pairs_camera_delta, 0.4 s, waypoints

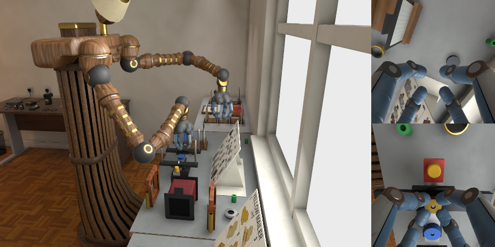R -14 145 1709, 2 94 34, 61 26 -75, 21, tips 0 -20 177, 20 -1 177, 0 20 177, -20 0 177. L 239 -43 1852, 2 94 34, 46 -31 83, 38, tips 0 29 179, 29 0 179, 0 -29 179, -29 0 179. Base. Camera 835, -2 -94 -34

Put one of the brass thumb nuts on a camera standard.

R: position x=+0 y=-1 z=-1 rotation rx=+0.5 ry=+24.3 rz=+8.9 grip=+2 thumb thumb_x=+0 thumb_y=-1 thumb_z=+0 index index_x=+2 index_y=+0 index_z=+0 middle middle_x=+0 middle_y=+2 middle_z=+0 ring ring_x=-2 ring_y=+0 ring_z=+0 | L: position x=+0 y=+0 z=+0 rotation rx=+0.1 ry=+0.0 rz=+0.0 grip=+1 thumb thumb_x=+0 thumb_y=+0 thumb_z=+0 index index_x=+0 index_y=+0 index_z=+0 middle middle_x=+0 middle_y=+0 middle_z=+0 ring ring_x=+0 ring_y=+0 ring_z=+0 | base forward=+0 left=+0 turn_left=+0.0
